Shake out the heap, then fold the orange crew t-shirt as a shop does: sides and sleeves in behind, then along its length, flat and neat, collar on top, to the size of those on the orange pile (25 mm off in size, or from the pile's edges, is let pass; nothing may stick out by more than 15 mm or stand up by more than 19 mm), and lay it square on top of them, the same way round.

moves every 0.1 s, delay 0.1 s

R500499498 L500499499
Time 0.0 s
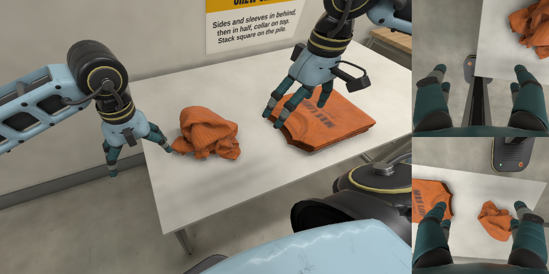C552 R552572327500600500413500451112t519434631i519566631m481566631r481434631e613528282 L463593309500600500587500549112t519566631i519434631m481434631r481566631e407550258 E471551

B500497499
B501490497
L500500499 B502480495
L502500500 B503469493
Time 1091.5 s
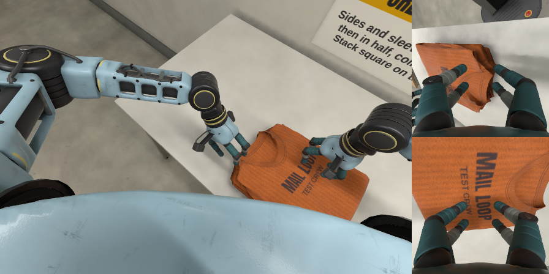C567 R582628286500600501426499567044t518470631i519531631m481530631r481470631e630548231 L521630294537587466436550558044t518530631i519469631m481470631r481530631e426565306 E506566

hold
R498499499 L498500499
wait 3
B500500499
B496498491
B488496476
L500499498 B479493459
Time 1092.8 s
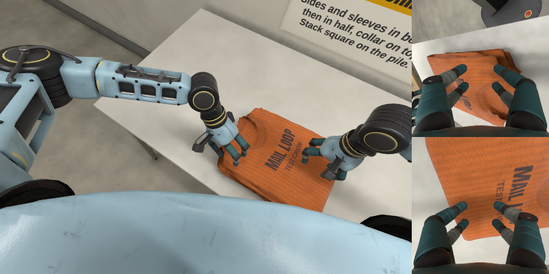C567 R582628285500600501426500567044t518470631i519531631m481530631r481470631e630548230 L521630293537587466436550558044t518530631i519469631m481470631r481530631e426565306 E506566

B468490437
B473491447
B480493461
B489496478
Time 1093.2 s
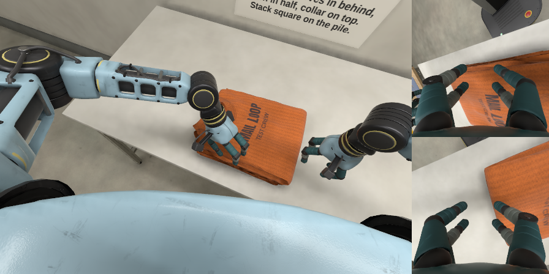C566 R581628286500600501426499567044t518470631i519531631m481530631r481470631e629548232 L520630294537587466436550558044t518530631i519469631m481470631r481530631e425565307 E506566

hold
hold
R498500502
hold
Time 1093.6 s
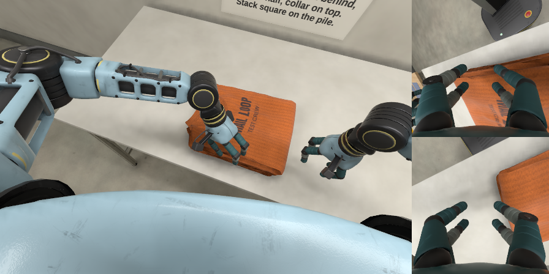C567 R582628286500600501426499567044t518470631i519531631m481530631r481470631e630548232 L520630294537587466436550558044t518530631i519469631m481470631r481530631e426565307 E506566

hold
hold
hold
hold
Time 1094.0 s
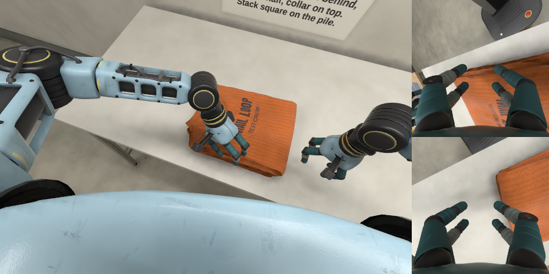C567 R582628286500600501426499567044t518470631i519531631m481530631r481470631e630548231 L521630294537587466436550558044t518530631i519469631m481470631r481530631e426565306 E506566

hold
hold
hold
R496501514500497500500 L502501505502497503500
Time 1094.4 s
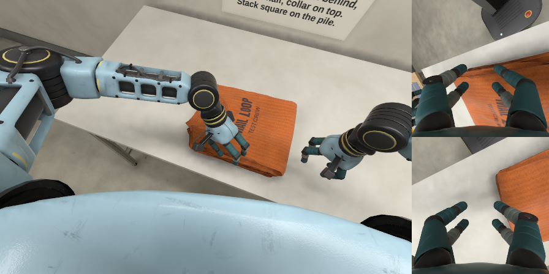C567 R582628286500600500426500567044t518470631i519531631m481530631r481470631e630548231 L521630294537587466436550558044t518530631i519469631m481470631r481530631e426565306 E506566

R492503530500494500500 L506502512505494507500
R490505543500491500500 L508503519506492510500
R489505547500491500500 L510503521507491511500
R489505548501491500500 L510503520507491511500
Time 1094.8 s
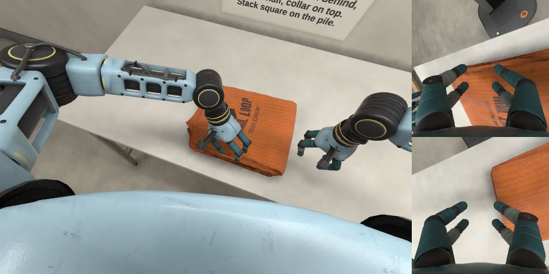C567 R580629294500600500423500563044t518470631i519531631m481530631r481470631e629549241 L522630297533590471430544557044t518530631i519469631m481470631r481530631e430564308 E506566

R488505547501491500500 L510503519508491511500
R488505546501490500500 L509503518508491511500
R488505546501490500500e482503543 L510503519508491511500
R489505547501490500500e480500542 L510503520508490510500
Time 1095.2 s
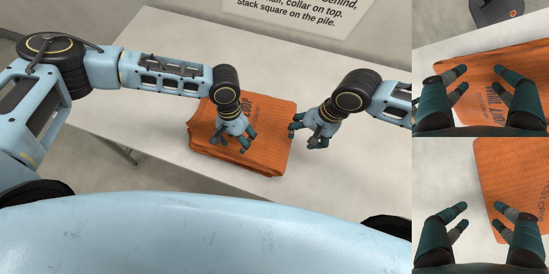C567 R577631309500600499416500555044t518470631i519531631m481530631r481470631e625551256 L525632304523595481420530552044t518530631i519469631m481470631r481530631e438561309 E506566

R489504548501490500500e478502540 L510503520508490510500
R489504547501491500500e476504538 L509503520507490510500
R489505547501491500500e475505535 L509503519507491511500
R489505546501491500500 L509503519507491511500
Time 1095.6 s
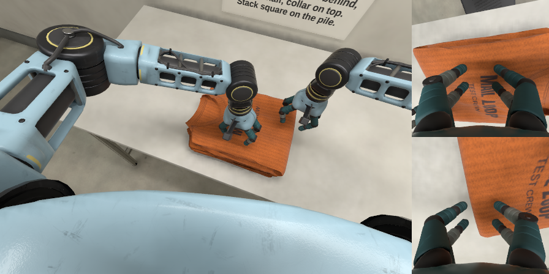C567 R573632325500600499411500545044t518470631i519531631m481530631r481470631e618551269 L529633311513599491412515544044t518530631i519469631m481470631r481530631e448559310 E506566

R490506544501491500500 L509505518508492511500
R492514531502493500500 L507513513506494507500
R494523516 L503522507
R496528504 L500527501
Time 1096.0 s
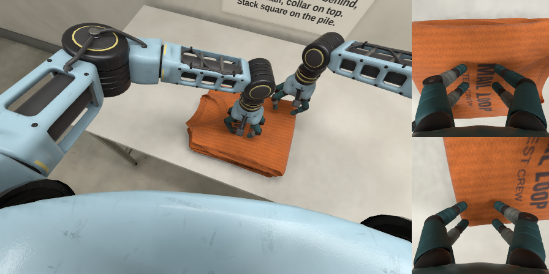C567 R570635340499600499407500536044t518470631i519531631m481530631r481470631e609553279 L532635318501600499407501536044t518530631i519469631m481470631r481530631e458559308 E506566

R497526498501500499500 L499526499e507512495
R497519497 L499519499e505509496
R498512497 L499513499e505504498
R498507498 Le503503499
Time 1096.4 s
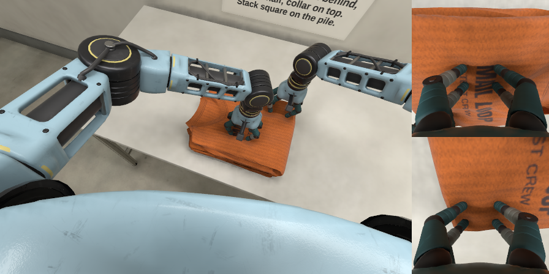C567 R569644341500600500406500535044t518470631i519531631m481530631r481470631e606558281 L532644318500600500406500535044t518530631i519470631m481470631r481530631e461563307 E506566

R498502499t500499500 L499502499500500500500m500499500
R499492499 L499493499r500501500
R499481499m500501501 L499482499
R499471499 L499473499
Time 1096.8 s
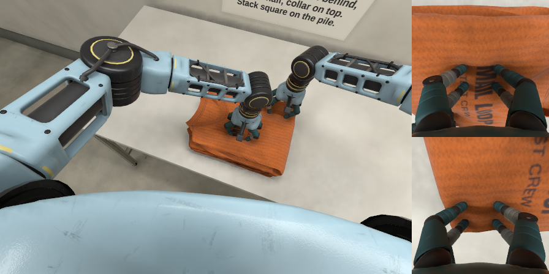C567 R569645341500600500406500535043t518470631i519530631m481530631r481470631e606558282 L532644319500600500406500535044t518530631i519470631m481471631r481529631e461563307 E506566

R497468500 L498469497
R483476505 L494476489
R468487512e478495520 L491486479
R455495518 L488495473
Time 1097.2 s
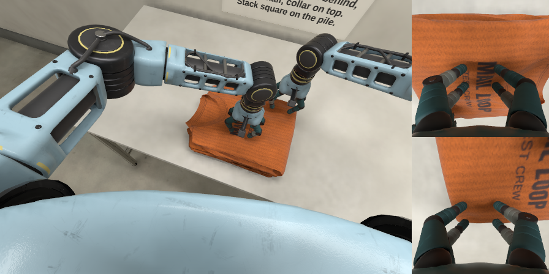C567 R568636341500600500406500535044t518470631i519530631m481531632r481470631e608555281 L532636318500600500406500535044t518530631i519470631m481470631r481530631e458558309 E506566

R451498521 L487499471
R449499521 L487500469e492496502
R452501519 L488502470
R466510513 L492511477
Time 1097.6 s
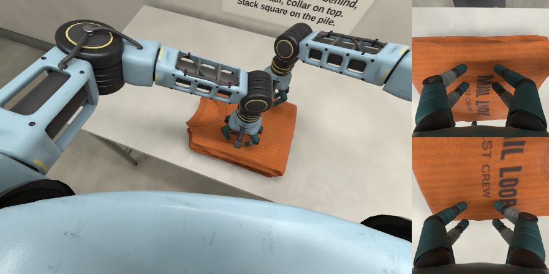C567 R553635348500600499406500535044t518470631i519530631m481531632r481470631e596555289 L528635308500600500406500535044t518530631i519470631m481470631r481530631e455557309 E506566

R481520506 L495521487
R493527500 L499527496
R498526498 L500526500
R499520497 L500520500
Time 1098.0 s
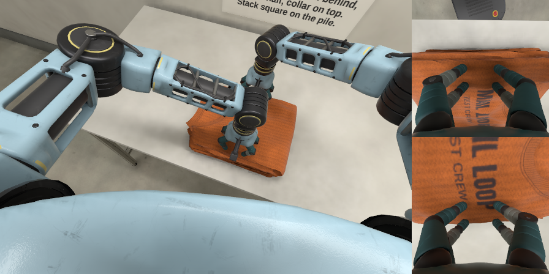C567 R544640351500600500406500535044t518470631i519530631m481531632r481470631e588559293 L527640303500600500406500535044t518530631i519470631m481470631r481530631e455560309 E506566

R499512497 L499512500
R499506497
L499504500
R500502499
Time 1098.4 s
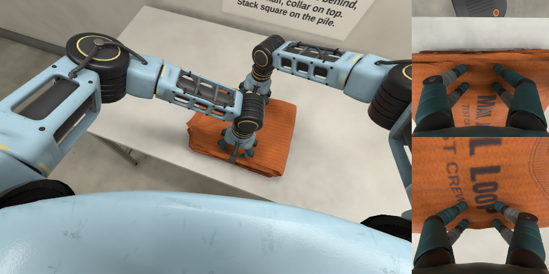C567 R544645351500600500406500535044t518470631i519530631m481531632r481470631e586562293 L527645304500600500406500535044t518530631i519470631m481470630r481530631e455562308 E506566

hold
Lt500500499m500499501
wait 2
R500491499 L499492500m500499502
R500480499r500499500 L499482500
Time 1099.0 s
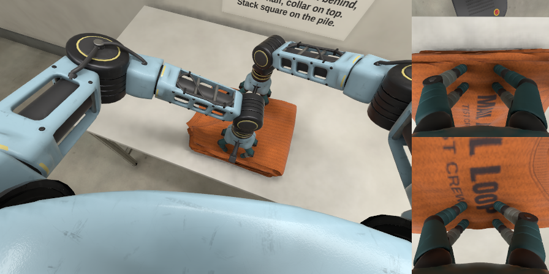C567 R544645351500600500406500535044t518470631i519530631m481531632r481470631e586562294 L527645304501600500406501535044t518530630i519470631m481470630r481530631e455562309 E506566

R500471499t501499501 L499472499i500501500
R497468499 L497469499t500500501
R485476503e491488506 L484476504i500501500m500500499
R472486508t500501500 L469487509i500500499e471488505
